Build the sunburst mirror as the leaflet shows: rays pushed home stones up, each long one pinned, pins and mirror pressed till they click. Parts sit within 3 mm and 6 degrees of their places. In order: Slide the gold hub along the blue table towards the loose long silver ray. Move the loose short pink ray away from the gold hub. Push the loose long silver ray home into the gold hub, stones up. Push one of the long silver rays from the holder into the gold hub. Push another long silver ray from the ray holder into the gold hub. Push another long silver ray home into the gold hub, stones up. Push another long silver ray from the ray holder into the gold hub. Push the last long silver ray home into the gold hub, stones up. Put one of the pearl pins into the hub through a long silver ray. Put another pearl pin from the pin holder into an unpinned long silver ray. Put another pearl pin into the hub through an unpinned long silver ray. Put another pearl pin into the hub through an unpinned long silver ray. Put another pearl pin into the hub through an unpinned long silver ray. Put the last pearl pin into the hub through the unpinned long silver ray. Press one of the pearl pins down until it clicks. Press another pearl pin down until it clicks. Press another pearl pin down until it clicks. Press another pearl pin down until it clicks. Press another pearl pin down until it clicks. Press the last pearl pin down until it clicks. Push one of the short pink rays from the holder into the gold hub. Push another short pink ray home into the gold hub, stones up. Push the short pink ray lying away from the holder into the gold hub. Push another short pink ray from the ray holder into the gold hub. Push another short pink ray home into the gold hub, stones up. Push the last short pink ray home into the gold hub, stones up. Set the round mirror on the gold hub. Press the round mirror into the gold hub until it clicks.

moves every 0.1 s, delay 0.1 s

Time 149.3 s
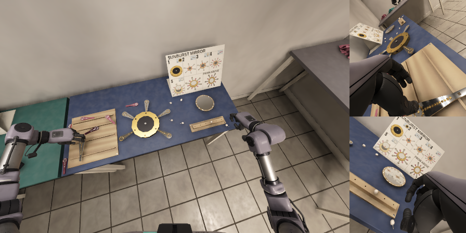C566 R586663315496599513473486595004t515533608i522560610m505543574r489540566l473538560e603640207 L351677285501600502405501468038t515480624i523427626m505427626r489460566l473462559e368607214 E500566

L490501496498509501500
hold
hold
hold
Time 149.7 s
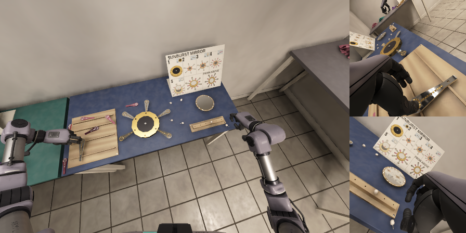C566 R586663315496599513473486595004t515533608i522560610m505543574r489540566l473538560e603640207 L347677284501600500402501479038t515480624i523427626m505427626r489460566l473462559e371610222 E500566

L500505498
L500512495
L501520492500499501500
L502523490
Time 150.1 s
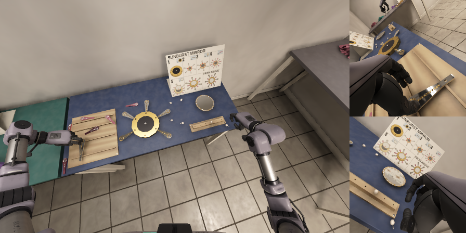C566 R586663315496599513473486595004t515533608i522560610m505543574r489540566l473538560e603640207 L347680282500600500402500478038t515480624i523427626m505427626r489460566l473462559e372611222 E500566

L501522492
L500520496
L500516499
L500513500
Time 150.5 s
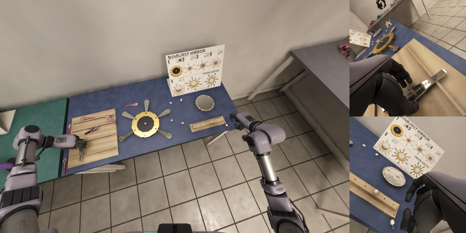C566 R586663315496599513473486595004t515533608i522560610m505543574r489540566l473538560e603640207 L348690279500600500403500478038t515480624i523427626m505427626r489460566l473462559e374615222 E500566

L500507500
hold
hold
Lt500497500i500503500m500503500
Lt500494500i499506500m500506500
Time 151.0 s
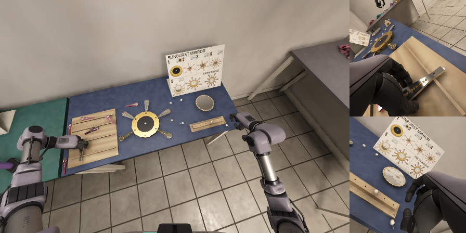C566 R586663315496599513473486595004t515533608i522560610m505543574r489540566l473538560e603640207 L348692279500600500402500478038t515480624i523427626m505427626r489460566l473462559e376616224 E500566

Lt500494500
Lt500495500i499506500m500506500
Lt500496500i499506500m500506500
Lt500501500i499506500m500501500
